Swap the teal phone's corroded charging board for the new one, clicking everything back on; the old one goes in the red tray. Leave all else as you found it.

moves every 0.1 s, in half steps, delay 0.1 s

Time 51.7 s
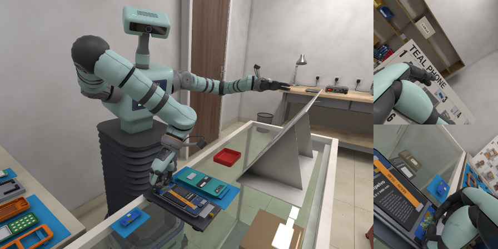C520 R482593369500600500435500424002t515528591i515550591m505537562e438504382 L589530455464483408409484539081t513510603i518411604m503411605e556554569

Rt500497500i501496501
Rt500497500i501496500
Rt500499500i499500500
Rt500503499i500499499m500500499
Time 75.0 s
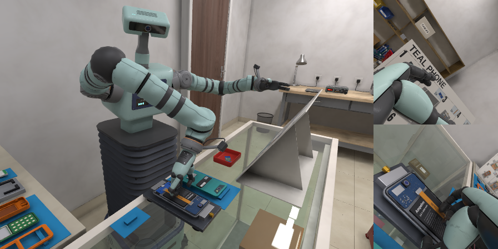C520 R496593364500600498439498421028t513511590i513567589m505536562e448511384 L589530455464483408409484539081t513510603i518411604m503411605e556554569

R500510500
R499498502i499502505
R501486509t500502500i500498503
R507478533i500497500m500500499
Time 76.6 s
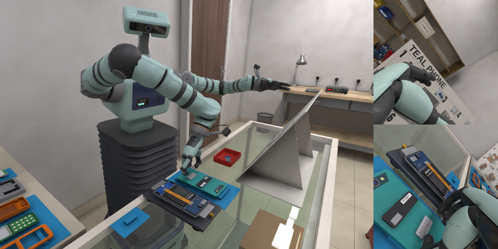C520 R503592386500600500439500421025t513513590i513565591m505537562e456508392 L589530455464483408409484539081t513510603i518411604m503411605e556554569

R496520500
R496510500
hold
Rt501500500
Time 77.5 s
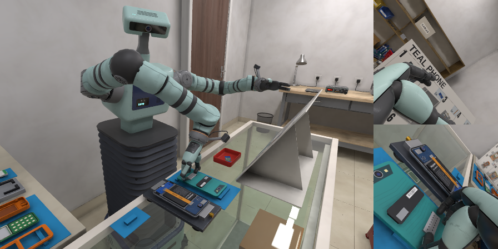C520 R503596386500600500439500421020t514516590i514562591m505537562e457511391 L589530455464483408409484539081t513510603i518411604m503411605e556554569

Rt500502500i500495500
Rt500499500i500499500
Rt500501500i500497499m500500498
Rt500502499m500500497
Rt501504499i501495499
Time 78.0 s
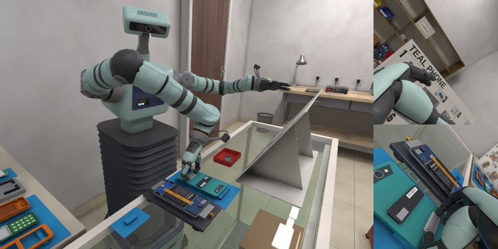C520 R503596386500600500439500421018t514517590i514559591m505537562e457512391 L589530455464483408409484539081t513510603i518411604m503411605e556554569

Rt500504499m500500497
Rt500503499
Rm500500497
R498496499
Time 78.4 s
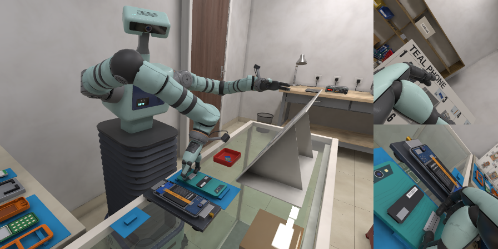C520 R503596386500600500439500421018t514518591i514560592m505537558e457511391 L589530455464483408409484539081t513510603i518411604m503411605e556554569

R497482497
R497468490m500500498
R495462468
R495462440e479490488
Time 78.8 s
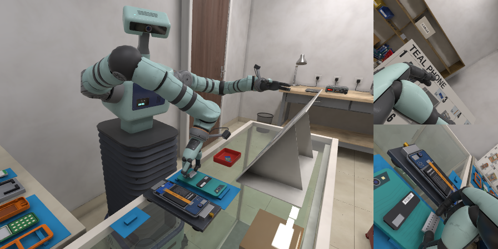C520 R503592385500600500439500421018t514518591i514559592m505537556e456509391 L589530455464483408409484539081t513510603i518411604m503411605e556554569

R495476419e479502483
R494492403500502500500e482518480
R494498399e489524483
R494498403
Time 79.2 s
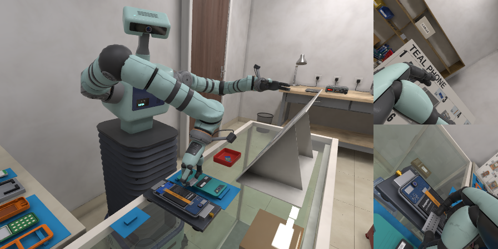C520 R503588366499600501438500421018t514518591i514559592m505537555e452509387 L589531455464483408409484539081t513510603i518411604m503411605e556554569

R495502425
R496510449498500499500
R497506475
R498500493
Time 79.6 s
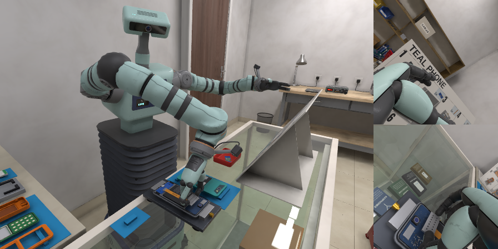C520 R502590351499600501438500422018t514518591i514559592m505537555e451514385 L589530455464483408409484539081t513510603i518411604m503411605e555554569

hold
hold
R497500503494500493500
R495502502488500487500
R495502502483500483500
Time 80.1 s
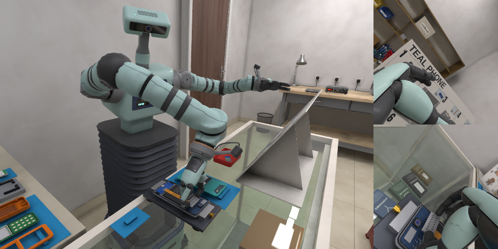C520 R502590351501600498438499421018t514518591i514559592m505537555e450514385 L589530455464483408409484539081t513510603i518411604m503411605e555554569

R495502502482500480500
R495502502487500484500
R497502503493500491500
R497504501496500494500
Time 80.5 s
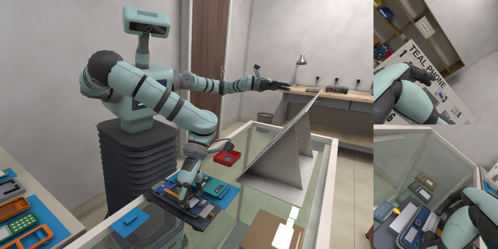C520 R502591351514598487438498421018t514518591i514559592m505537555e446512383 L589530455464483408409484539081t513510603i518411604m503411605e555554569

R498506499
R498508499500500500500
R497508501
R496512500
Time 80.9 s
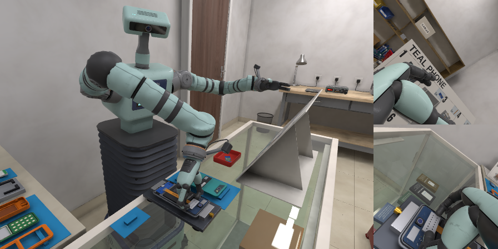C520 R503592351517597485438498422018t514518590i514560592m505537555e446513382 L589530455464483408409484539081t513510603i518411604m503411605e556554569

R496514499
R496516499
R498516499
hold
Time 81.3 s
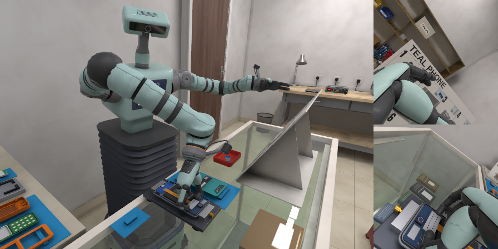C520 R502593351517597484438498422018t515518590i515560591m505537555e446514382 L589530455464483408409484539081t513510603i518411604m503411605e556554569

hold
R496506499
R496498499i500495500m500501499
R498498499t500501500i500498500m500500499
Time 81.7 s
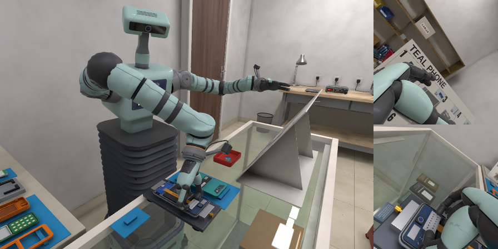C520 R502593351516597485438498421018t514518590i514560591m505537555e446514382 L589531455464483408409484539081t513510603i518411604m503411605e556555569

R498498499t500500499i500501499m500499500
Rt500498499i500502499m500499501
Rt500497500i500503500
Rt500497500i500503500
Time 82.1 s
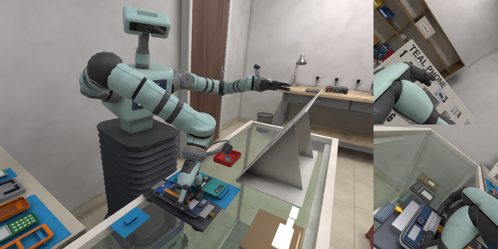C520 R503593351516598485438498422019t514517589i514561590m505536555e446513382 L589530455464483408409484539081t513510603i518411604m503411605e556554569

Ri500503501m500500503
Rt500498500
Rm500500504
Rt499499501i499501500m500500504
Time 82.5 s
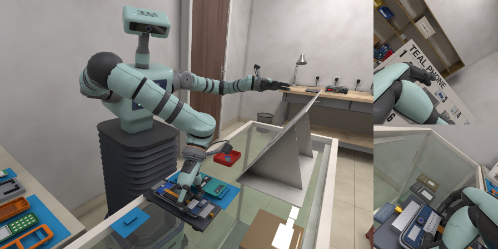C520 R503593351516598485438498422023t514514590i514564591m505536558e446513382 L589530455464483408409484539081t513510603i518411604m503411605e556554569

Rt500500501
R496498500m500501503
hold
R497496501t499500500
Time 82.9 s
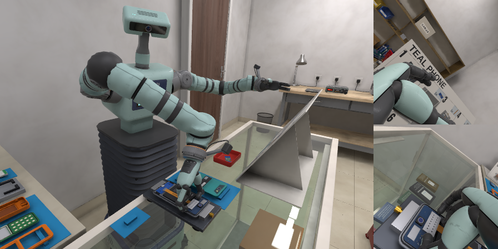C520 R503592351516598485438498422024t514514591i513565591m505536562e446513382 L589530455464483408409484539081t513510603i518411604m503411605e555554569

R499486504500496500500
R500474506499490502500t499502500i500497500
R501476513499480502500t499501500i500499500
R505484519500472504500t500503499i500497499m500500498
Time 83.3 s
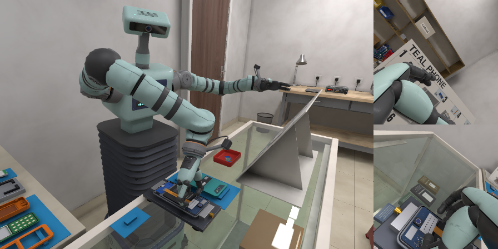C520 R503589352516598485443497418023t513515591i513564591m505537562e445511383 L589530455464483408409484539081t513510603i518411604m503411605e556554569

R505492521500468506500t500503500i500497500m500499500
R505496521500466504500t500501500i500498500
R505498521500464504500m500500501
R505496519500464504500i500499500
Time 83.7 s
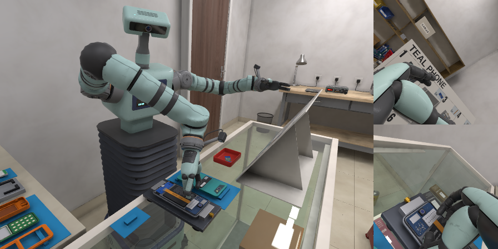C520 R505588357516598489465495407019t513517590i514561591m505536562e442508382 L589530455464483408409484539081t513510603i518411604m503411605e556554569

R505496519500464504500t501502499i501496499m500500498
R507498522500464506500t501500500i500499500m501500500
R507498522500464506500t500503500i500498500m500500499
R505496521500466504500t500500501i499502501m500500501
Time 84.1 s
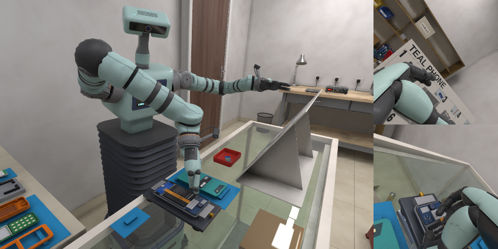C520 R507588362513599493492494401018t514517590i514559591m505536562e440506382 L589530455464483408409484539081t513510603i518411604m503411605e556554569

R505496521500466504500
R505498519500464504500
R505498519502464505500
R505498521502464505500
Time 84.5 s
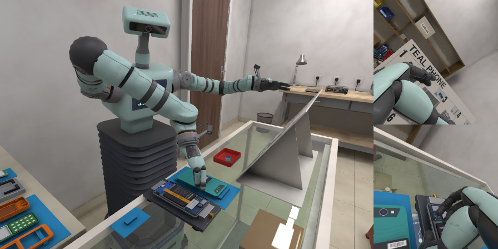C520 R508588366511599496519494402018t514518591i514561592m505536562e437505381 L589530455464483408409484539081t513510603i518411604m503411605e556554569

R507496522500464504500
R507496522500464504500
R505498519500466504500
R505498521500466504500
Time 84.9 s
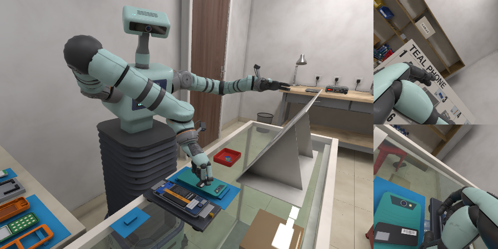C520 R510588371507600499545496411018t514518591i514561592m505536562e435504381 L589530455464483408409484539081t513510603i518411604m503411605e556554569

R507498522500464504500
R507496520500464504500
R505498519500466504500
R505498521500466504500
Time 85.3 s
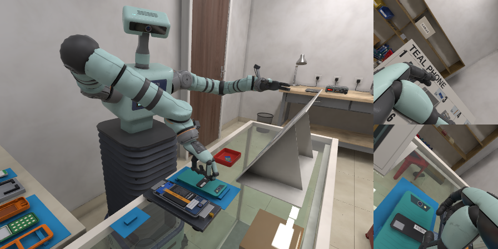C520 R512588375503600500568498426018t514518591i514561592m505536562e433504380 L589530455464483408409484539081t513510603i518411604m503411605e556554569

R504504519500472504500
R502508516501480503500
hold
R499500504500498500500
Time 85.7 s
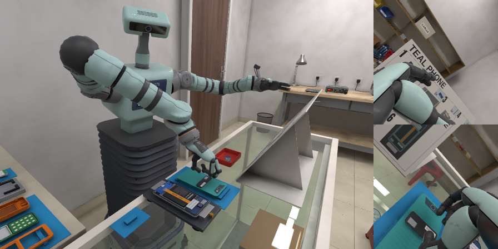C520 R513590379500600500580500440018t514518591i514561592m505536562e433505380 L589530455464483408409484539081t513510603i518411604m503411605e556554569

R497498501
hold
R496500499
R496514499
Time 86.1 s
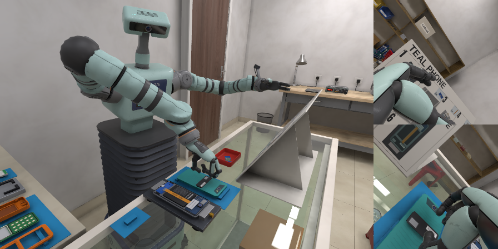C520 R513590379500600500580500440018t514518591i514561592m505536562e433505380 L589530455464483408409484539081t513510603i518411604m503411605e556554569

R496526499
R498526499
R497520501
R497510503
